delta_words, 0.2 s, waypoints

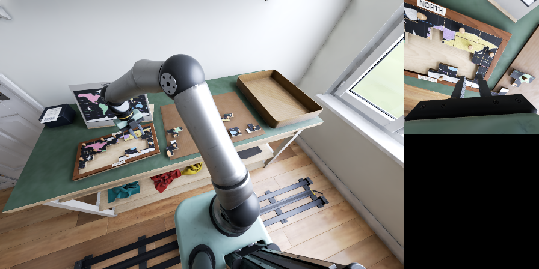R -319 545 404, 8 99 -9, 71 0 70, 28. Base. Camera 631, 0 80 60, 100 0 0

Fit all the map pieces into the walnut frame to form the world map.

R right 23 up 1 away 36 tipnear 2 ccw 9 tipright 2 B500500500
